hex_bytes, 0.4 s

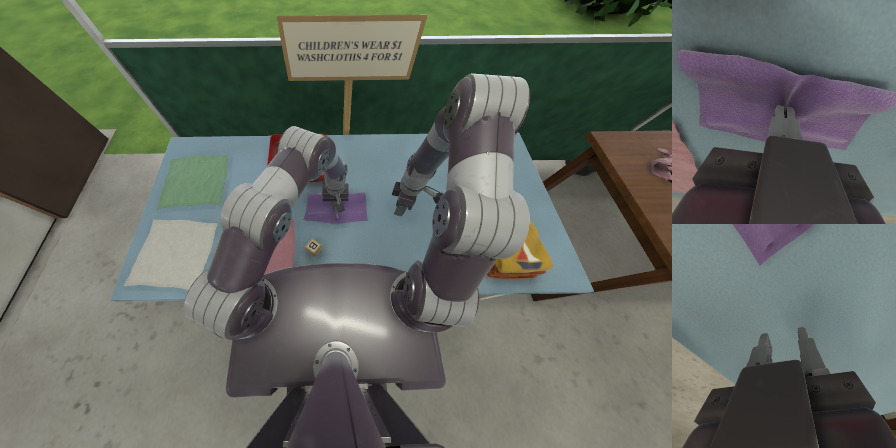R 226 713 398, 0 100 1, 32 -1 95, 39. L -2 818 463, 0 100 0, 100 0 1, 2. Base. Camera 841, 0 91 42, 100 0 0

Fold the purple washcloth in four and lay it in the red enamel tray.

8008008008008008009527F17F78588067F77FDA3A800800800
